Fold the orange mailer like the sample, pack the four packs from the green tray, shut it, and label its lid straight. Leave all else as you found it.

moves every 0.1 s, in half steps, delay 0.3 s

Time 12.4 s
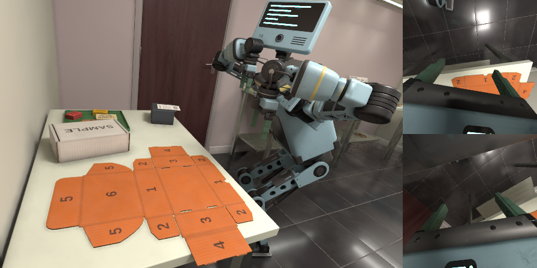C522 R565554550500600499505499400110e537528616 L562570443500600501506501400110e633524415

hold
B500501500
B501503502
B502507504
B503511505
B504514507
B505517509
B506520510
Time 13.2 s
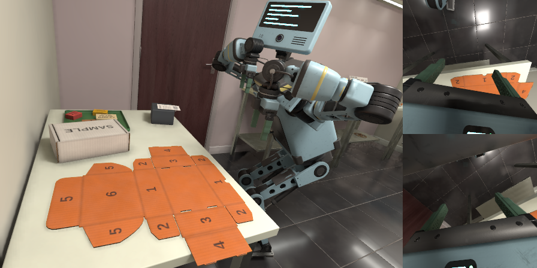C522 R565554548500600499506499400110e536528614 L562570442500600500506500400110e633524413

B506523511
B507525513
B508528514
B508531515
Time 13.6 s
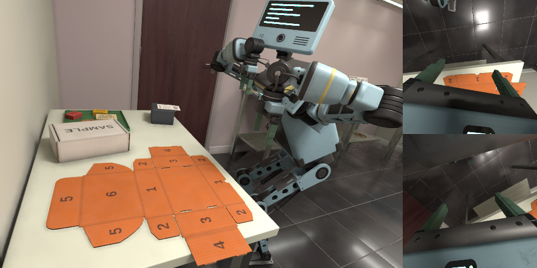C522 R564554539500600499508499400110e533528604 L563570432500600500509500400110e635524405

B509532516
B509534517
B510536518
B510537519
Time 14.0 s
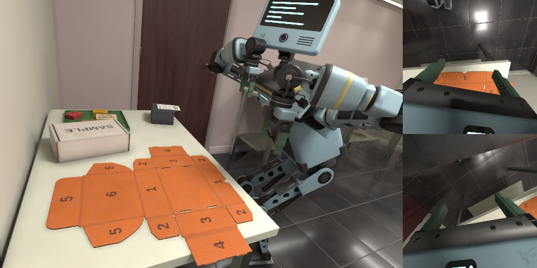C522 R562554523500600499512499401110e529528587 L566570417500600500513500401110e639524393

B510537519
B510538519
B511539519
B511539519
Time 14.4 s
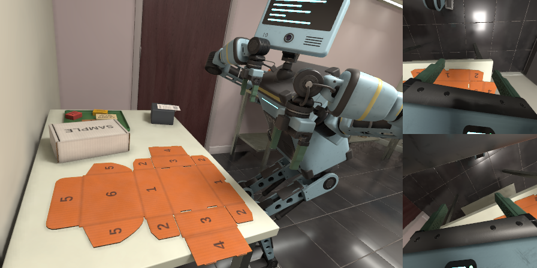C522 R561554503500600499518499402110e524528565 L571570397500600501518501402110e645524377

B510538519
B510537519
B510536519
B509535518
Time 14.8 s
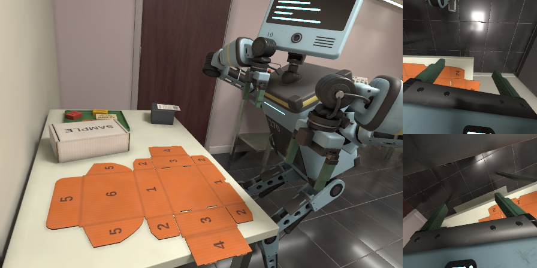C522 R560554480500600499523499403110e520528540 L577570375500600501524501403110e652524360

B509533517
B509531515
B508529514
B507528514
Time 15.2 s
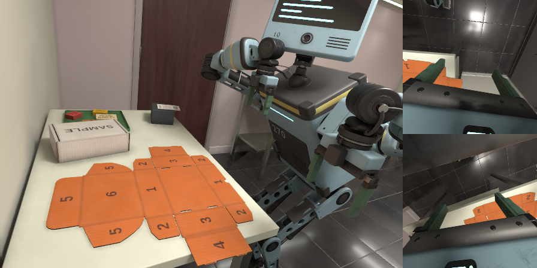C522 R561554462500600499528499404110e518528517 L583570358500600501529501404110e660524345

B507525513
B506522511
B505519509
B505515508
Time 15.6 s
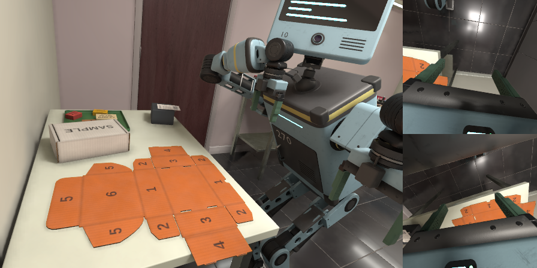C522 R563554443500600499533499406110e517528498 L591570340500600501534501406110e667524333

B504512507
B503509505
B502506503
hold
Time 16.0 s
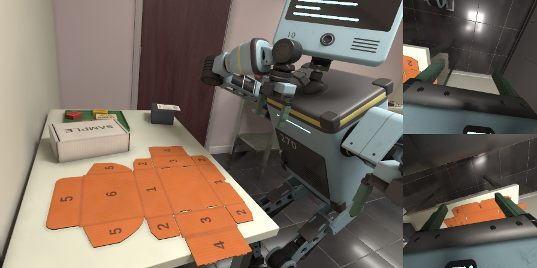C522 R565554433500600499536499407110e517528486 L595570330500600501537501407110e672524325

hold
hold
hold
L500502498
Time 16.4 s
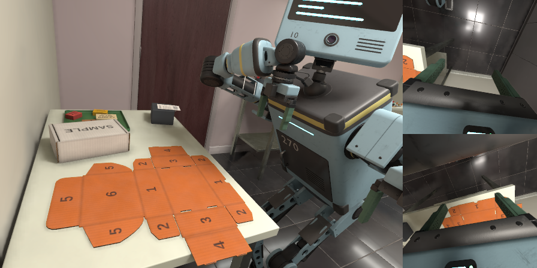C522 R565554428500600500537500407110e517528482 L597570326500600501538501407110e673524322

L500504498502498502500
L497506496504496503500e503516496
L495508495507494505500
L495510495507494505500e503528492
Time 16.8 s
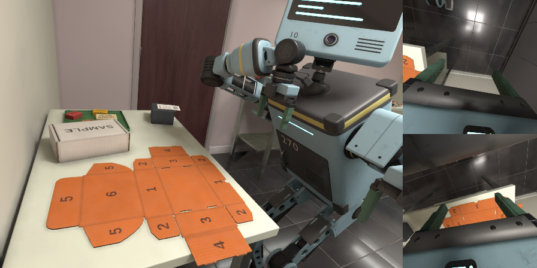C522 R565554428500600499537499407110e517528482 L597570326500600501538500407110e673524322

L493512495509494505500e500536488
L489516495511494507500e498538488
L485518494511494507500e496542486
L481520496511492507500e490546485
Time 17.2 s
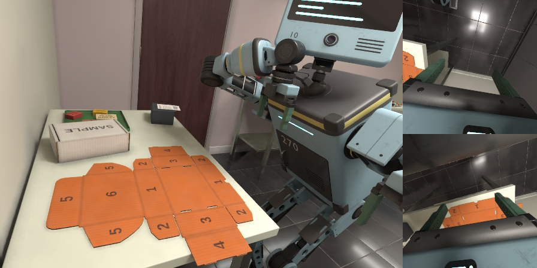C522 R565554428500600499537499407110e517528482 L596572326497600504541505409110e674529321

L478522499513494506500e486544486
L472522502515496506500e482546484
L465522507513496504500e471548482
L459522509513498504500e463544481
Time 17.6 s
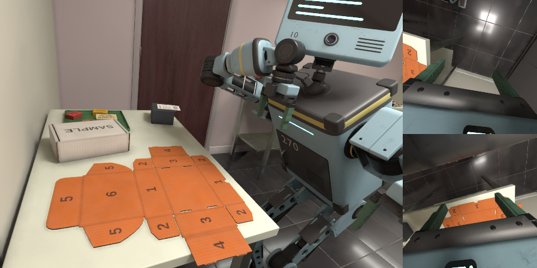C522 R565554428500600499537499407110e517528482 L593576324491599513546516412110e673538318

L455520512510500503500e457542483
Re502498500 L452516516508502503500e452534484
Re502500500 L448514519508504501500e448526485
L446508521506504499500e442518485
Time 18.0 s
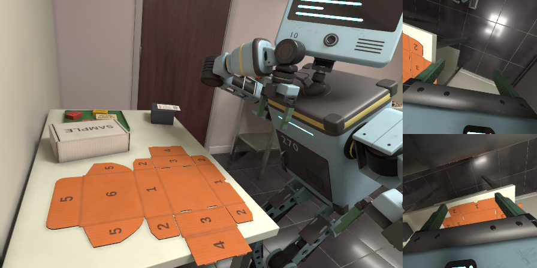C522 R565554428500600499537499407110e517528482 L585581326487596523547527416110e667548314

L443504526502506500500e432510487
L443502526500508498500e436504490
L447498523498506498500e432494493
L449494523494506497500e441486496
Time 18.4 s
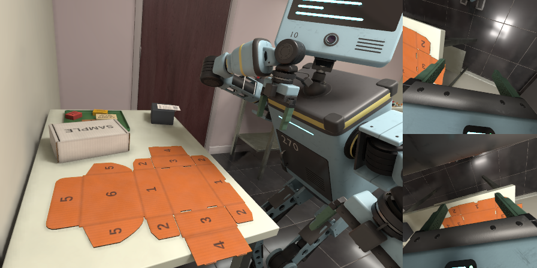C522 R566554428500600499537499407110e517528482 L575584330487595529545532417110e655554311

L453490522492506497500e439482498
L456488520490504497500e446476501
L462488517487504496500e452472502
L465484513488504498500e454468506
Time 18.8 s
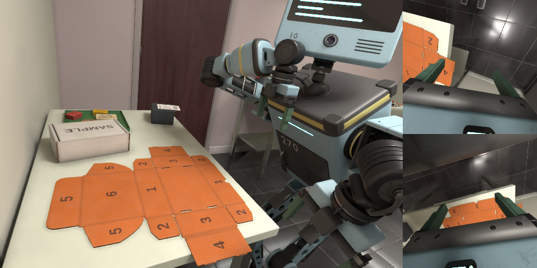C522 R565554428500600499537499407110e517528482 L563583335491596528541529414110e641553310

L471486510488504498500e458470505
Re500496502 L475486507488502498500e465468509
L478488505488500498500e473472508
L482486504490500497500e477476507
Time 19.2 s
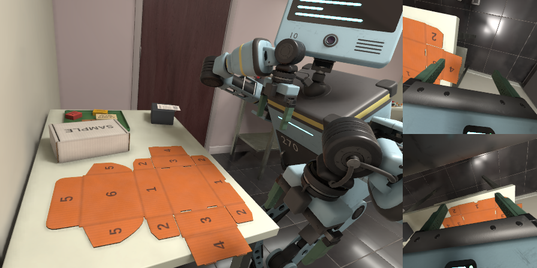C522 R565554428500600499537499407110e517528482 L555581339494598521539521410110e629547310

L486488504492500499500e481474509
L488492502494500499500
L494494501496500499500
L496494501
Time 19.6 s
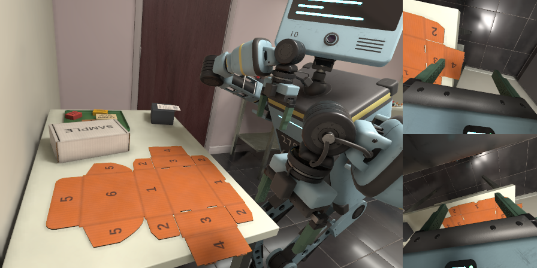C522 R565554428500600499537499407110e517528482 L549578340497599511538511408110e622541312

L500498500498500500500
L500500500
hold
hold
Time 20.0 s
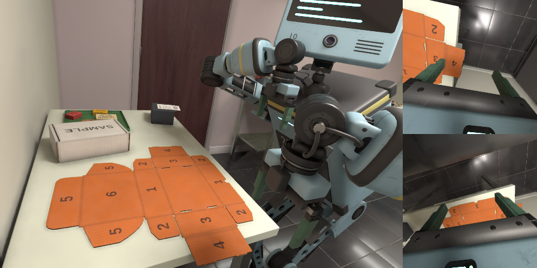C522 R565554428500600499537499407110e517528482 L547576340497600507538508408110e620538313

R478510499500500500460e493492523 L476510505500500500460
R454522500500500500460e488484548 L451522512500500500460
R432532501498500498460e488478566 L430534521500500500460
R419538498498500498462e491478570 L418540523500500500462
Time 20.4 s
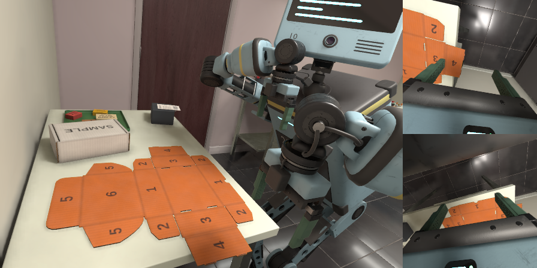C522 R565554428500600499537499407109e517528482 L547576340497600507538507408109e620538313

R413538499e490494560 L412538524
R413538499498500500500e486518544 L412538524
R411538498e484532534 L412542524
R413540499498500500500e486536528 L413542526
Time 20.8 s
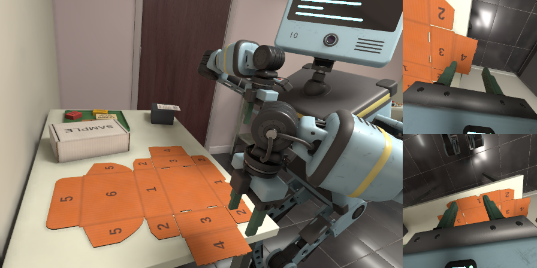C522 R549562428501600499537499407052e515524495 L531584345498600507538507408052e607539317

R413540499e487536526 L413540526
R413538499498500500500e491530521 L414536523500500502500
R413540499498500498500 L430532519
R415538497 L451522512
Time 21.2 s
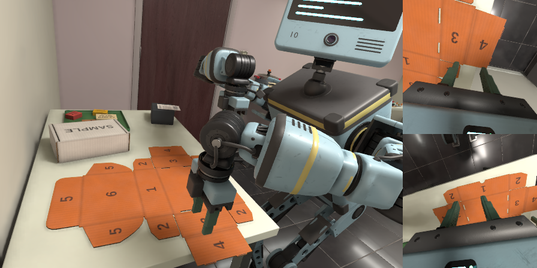C522 R530570428501600498537497407050e511530502 L511593351498600507538507408050e589542327

R415540497498498500500 L474512505
R413540497
R413538499498500500500
R415538499
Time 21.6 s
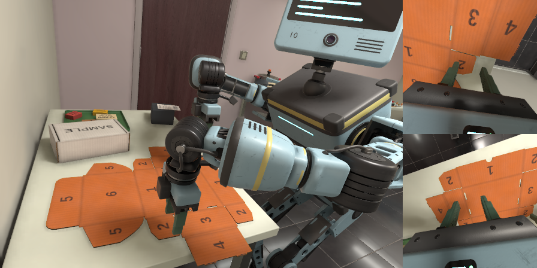C522 R510579428502600496538496407050e510537506 L498599354497600507538508408050e576545339

R413540499498500500500
R413540497496500501500
R415540497
R417538497
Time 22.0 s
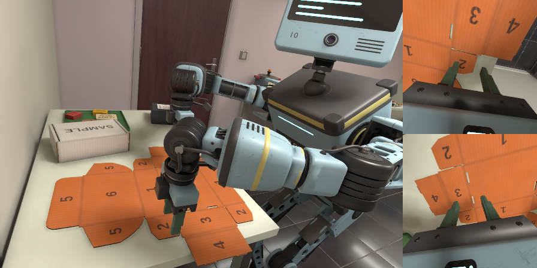C522 R491588427503600495538495408050e509543505 L497599354497600507538508408050e575546339

R433530497
R451522498498500500500
R475512497
hold
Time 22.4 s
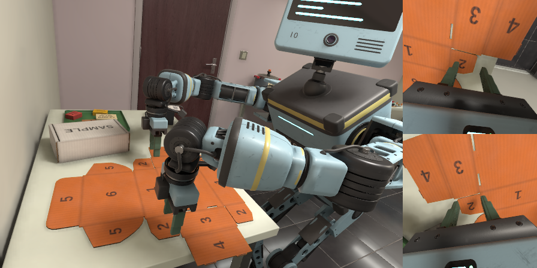C522 R472596427503600494538493408050e509548499 L497599354497600507538508408050e576546339

hold
R500498500
hold
hold
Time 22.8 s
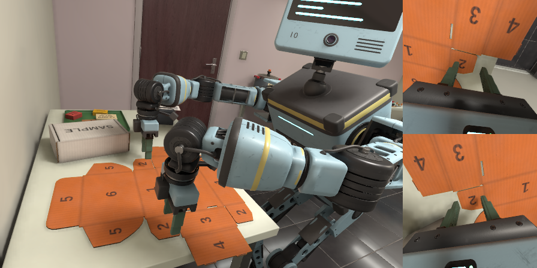C522 R468599427503600493538493408050e509550494 L497599354497600507538508408050e576546339

hold
hold
hold
R500498498
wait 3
R495520505 L495518507
R489538509500500502500 L489536511
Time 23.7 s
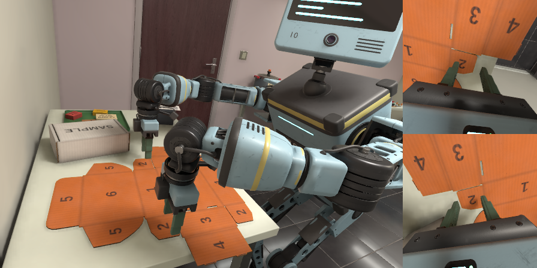C522 R468598427503600493538493408050e510549494 L497599354497600507538508408050e576546339

R491538507 L491538509
R496526503 L499528504
R500516500 L500516500
R502510498 L500510502
